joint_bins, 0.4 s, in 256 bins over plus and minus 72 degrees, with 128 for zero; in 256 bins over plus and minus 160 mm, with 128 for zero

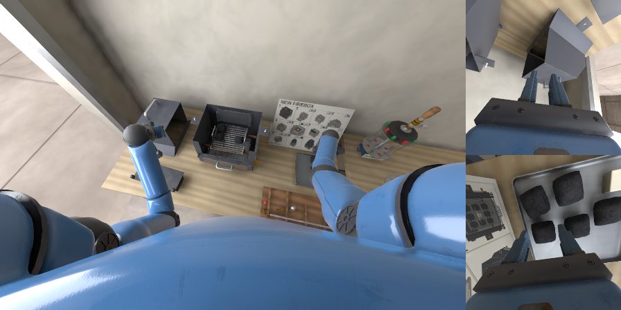R joints 35 33 43 -10 -74 -106, 504 -552 46, -5 -16 -99, -96 27 0, 57. L joints 13 7 125 2 -91 -2, 555 316 316, 63 11 -77, -17 99 0, 26. Torso joints 718. Base. Camera 95 -4 905, 48 -3 -88, -6 -100 0

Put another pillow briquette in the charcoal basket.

128 131 119 128 135 129 156 128 128 128 128 128 128 69 128 128 128 128
